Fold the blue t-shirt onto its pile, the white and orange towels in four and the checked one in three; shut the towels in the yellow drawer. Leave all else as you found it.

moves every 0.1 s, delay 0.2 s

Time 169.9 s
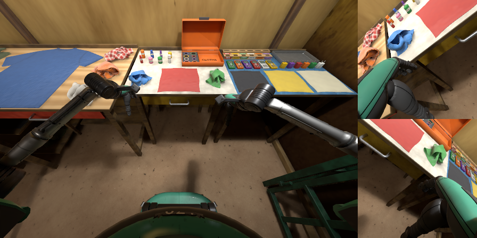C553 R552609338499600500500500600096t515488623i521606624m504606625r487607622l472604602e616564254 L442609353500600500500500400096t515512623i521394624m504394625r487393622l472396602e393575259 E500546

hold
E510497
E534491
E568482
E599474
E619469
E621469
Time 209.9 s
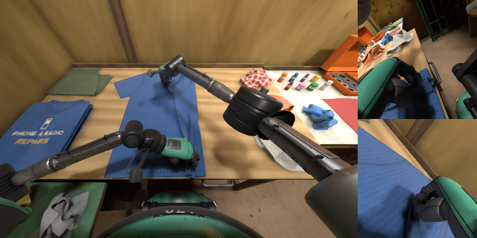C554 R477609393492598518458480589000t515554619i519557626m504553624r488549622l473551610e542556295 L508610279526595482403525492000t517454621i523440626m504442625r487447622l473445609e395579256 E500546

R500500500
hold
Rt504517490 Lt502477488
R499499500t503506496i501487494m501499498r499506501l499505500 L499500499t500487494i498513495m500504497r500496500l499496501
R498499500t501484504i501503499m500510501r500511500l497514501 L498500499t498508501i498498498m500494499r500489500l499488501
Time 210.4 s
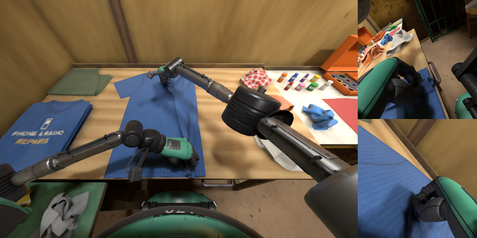C554 R476610393491598518457480588000t515554619i519557626m504553624r488549622l473551610e541556295 L507611279526595482403525493000t517454621i523440626m504442625r487447622l473445609e395579256 E500546

R497498500t500469506i501509499m501512500r500520500l499519500 L497500500t498523504i498489500m500487500r501485500l499483500
R497499500501500501500t500468507i500512500m500519502l501517500e501496502 L497499500t498527504i499487500m500487500r501489499l500486499
R497499499t500476503i501513501r500509499e502495502 L497499500i500488501r501491500l501490499
R498498500501500500500t500491501r500506500l501506499e501497501 L496499500t499509500i500495500m500497500r500494500
R497498500501500500500t500497500m500502500e499497501 L496500500t500501500i500499500
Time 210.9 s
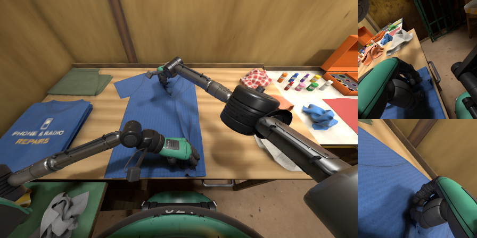C554 R475610393491598519458479588020t515530624i520564625m504565625r487567622l471569610e540555296 L506611279526595482403525493024t515471624i521432625m504431625r488433622l472430610e394578255 E500546

R496499499501500501500e499498500 L496500499
R496498500501500501500t500501500r500501500e499498500 L497499500
R496498500 L497499500
R497499500501500500500 L496500500
R497498500 L496499500
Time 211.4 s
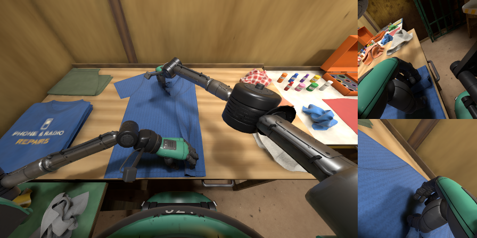C554 R473609393490597521458477588036t515521625i521572626m504572625r487573622l472575609e540553296 L504611279526595482403525493036t515479625i521427625m504428625r488427622l473425609e392577254 E500546

R497499499501500500500 L497500500
R497499499501500501500 L498499499
hold
L500500500
L500500500
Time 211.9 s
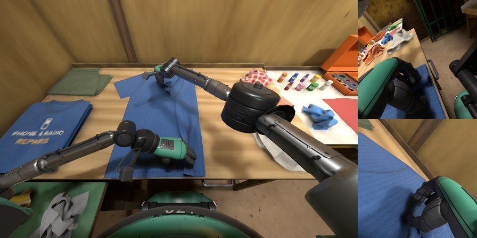C554 R472608393489597522458475587036t515521625i521572626m504572625r487573622l472575609e540553296 L503610279526595482403525493036t515479625i521427625m504428625r488427622l473425609e391576253 E500546

hold
R500499500
hold
L499500500
R500497499 L497500500500500501500
R500494498 L494500500500500502500
R500492497 L490500501500500503500
R501490496 L487500501500500504500
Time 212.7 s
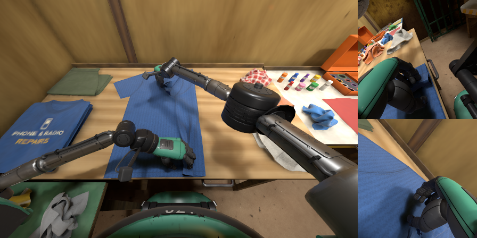C554 R471608393489597522458475587036t515521625i521572626m504572625r487573622l472575609e540553296 L502610279525595482403524493036t515479625i521427625m504428625r488427622l473425609e390575253 E500546

R500488495 L485500501500500505500
R503487494e515493504 L485499502500499505500
R506485492 L486496505500497504500
R511482489499499499500 L486491508501494504500
R515481486498498499500 L487487511502490504500
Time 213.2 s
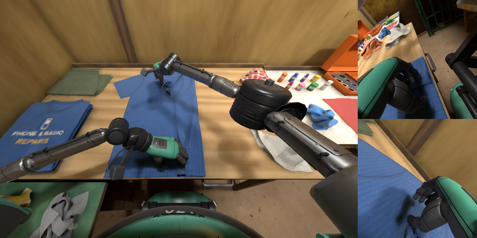C554 R472603391489597522458475587036t515521625i521572626m504572625r487573622l472575609e546552297 L495610280518597482402517492036t515479625i521427625m504428625r488427622l473425609e387571252 E500546

R519480484498498499500 L488485513503488503500
R521479483498498499500 L488484514504488503500
R521480482498498499500 L487485515504488503500
R521481482497498499500 L487486515503488503500
R522485481497497499500 L484487518502487503500
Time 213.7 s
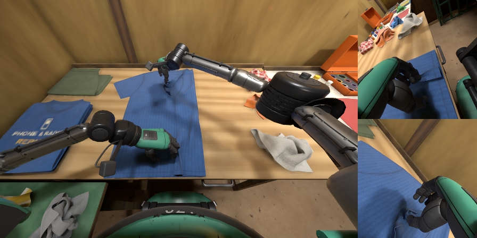C554 R480593383490597520455477587036t515521625i521572626m504572625r487573622l472575609e563548298 L487604286515598489404512476036t515479625i521427625m504428625r488427622l473425609e382564249 E500546

R524490480498497500500e533494493 L481490521502486502500
R525494479499497500500 L479492523501485501500
R526496477499497500500 L477493524501485501500
R527497477499497499500 L476494525500485501500
R527498477499497499500 L476494525500485501500
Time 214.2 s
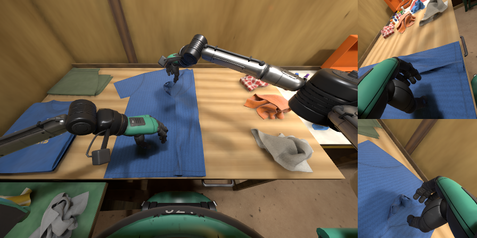C554 R493586373490598517451480585036t515521625i521572626m504572625r487573622l472575609e580546295 L478598297513599496413510453036t515479625i521427625m504428625r488427622l473425609e377555246 E500546

R526497477499496500500 L476494525501485502500
R526497477499496500500 L476494525501484502500
R526497477499497500500 L477494526501484501500
R527497476499497500500e528492479 L477493525501485502500
R528496475499497499500e527492478 L477493523501485502500
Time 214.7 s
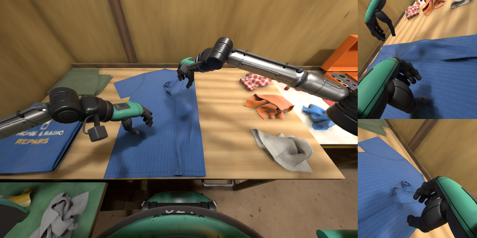C554 R507584360490598516446481582036t515521625i521572626m504572625r487573622l472575609e597545286 L465594310512599500429509430036t515479625i521427625m504428625r488427622l473425609e375548242 E500546

R528496475499497499500 L477492522501484502500
R528496474499497500500 L477493523501484502500
R529495474500496500500 L478492523501485502500
R528496475499496500500 L478492523501485502500e501500505
R527497476499497500500 L477493524501484501500
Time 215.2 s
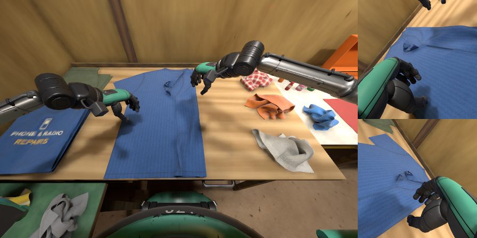C554 R521583348490598514442482579036t515521625i521572626m504572625r487573622l472575609e612542273 L453591324509600504452508413036t515479625i521427625m504428625r488427622l473425609e375547242 E500546

R526497477499497500500 L476493525501484501500
R526498477499497499500 L476495526501485502500
R526497478499497499500 L476494526501485502500
R526497477499497500500 L477494526500485501500
R526497476499497500500 L477493525500485501500
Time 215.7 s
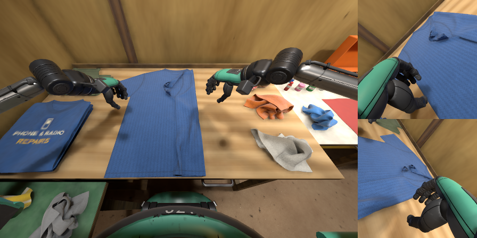C553 R536582336489599514437483576036t515521625i521572626m504572625r487573622l472575609e622539257 L440588338505600507478508403036t515479625i521427625m504428625r488427622l473425609e376549246 E500546

R526497477499497500500 L477493525501485502500
R527497478499497499500 L477493525501484502500
R527497478499497499500 L477494525501484502500
R525498478499497500500 L478494524501485502500
R523498479499497500500 L480495522501487502500
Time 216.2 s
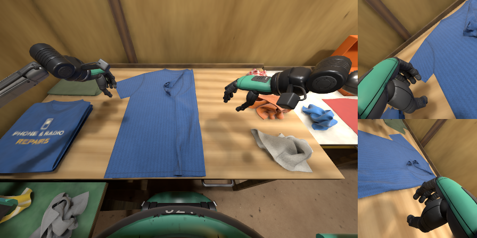C553 R550580323489599512433484572036t515521625i521572626m504572625r487573622l472575609e628534237 L427585352501600508507508401036t515479625i521427625m504428625r488427622l473425609e380554254 E500546

R518498483499497500500 L484495518501490501500
R512498489 L488497512501493501500
R507499494 L493498507500495501500
hold
L500499501
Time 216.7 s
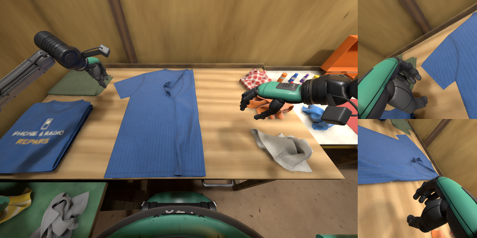C553 R561579314489599511429484569036t515521625i521572626m504572625r487573622l472575609e628530222 L417582362498600509528510404036t515479625i521427625m504428625r488427622l473425609e384556261 E500546

hold
hold
R494501500500499500500t500499500i500501500m500501500r500501500l500501500 L500500501501502500500t500501500m500499500r500499500l500499500
R488502500500498499500 L499501503501503501500
R477503499499497499500 L499502505500505502500
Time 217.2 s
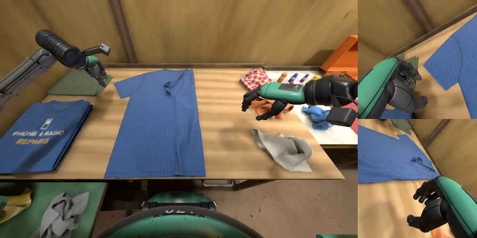C553 R561579313489599511429485569036t515521625i521572626m504572625r487573622l472575609e628530221 L416582363497600509529510405036t515479625i521427625m504428625r488427622l473425609e385557262 E500546

R468504499499496499500 L499502507500508503500
R462505500499495499500 L499502508500510503500
R458506499499495498500 L499503509500510503500
R456506499499495498500 L499503510500511503500
R455506499499494499500 L499503510500511504500
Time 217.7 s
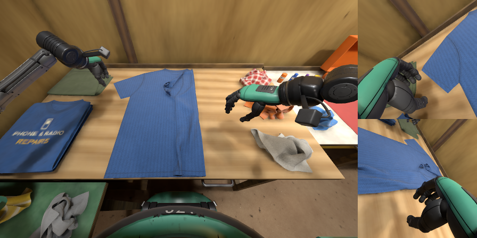C553 R546582313490599508424487564037t515521625i521573626m504573625r487574622l472576609e629533232 L416583367494599510516511402037t515479625i521427625m504427625r488426622l473424609e385557263 E500546

R455506499499494499500e487511545 L499503509500511504500
R456506499499495499500e483510545 L499503509500511504500
R456506499500495499500e481509543 L498503509501511503500
R456506498500494499500 L498503509501510503500
R456505499499494498500 L498503509500510504500
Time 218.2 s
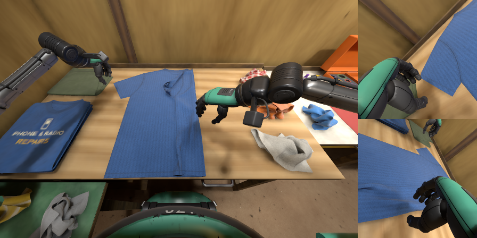C554 R522585312493600505418491556037t515521625i521573626m504573625r487574622l472576609e623539256 L415585372489599511495511401037t515479625i521427625m504427625r488426622l473424609e386557265 E500546

R456506498499495498500 L499503509500511504500
R457507497499495499500 L499504510500511504500
R458507495499494499500 L498504510500511504500
R459507490500495499500 L498505510501512504500
R461508484500496500500e469506523 L499507511503513504500
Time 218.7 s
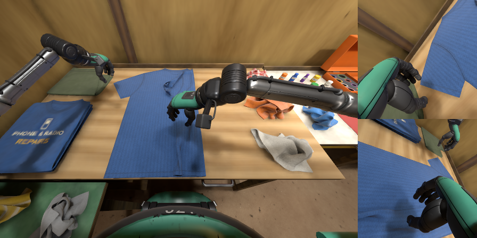C554 R499588310495600502412495547038t515521625i521573626m504573625r487574622l472576609e607545277 L414587377484598514474510404037t515479625i521427625m504427625r488426622l473424609e388557268 E500546

R463509480500496500500 L498510512503514504500
R465509479500496500500 L498510512503515504500
R465509478500496500500 L498510512503515504500
R464509478500496500500 L498510512503514504500
R464509478500496500500 L498510513503514504500
